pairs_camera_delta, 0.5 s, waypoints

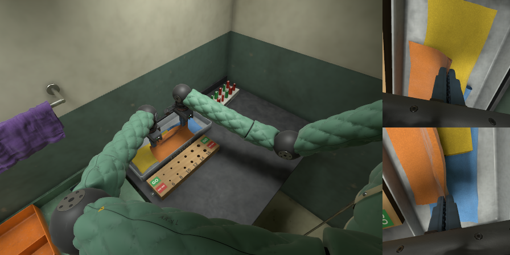R -45 -22 1082, -1 64 77, -69 -56 45, 2. L -186 82 994, -1 64 77, -70 -56 45, 3. Base. Camera 854, -4 -68 -73

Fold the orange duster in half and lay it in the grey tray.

R: position x=-25 y=+1 z=+39 rotation rx=-1.4 ry=+1.0 rz=-0.8 grip=-2 | L: position x=-25 y=+1 z=+39 rotation rx=-1.3 ry=+1.1 rz=-0.9 grip=+1 | base forward=+0 left=+0 turn_left=+0.0
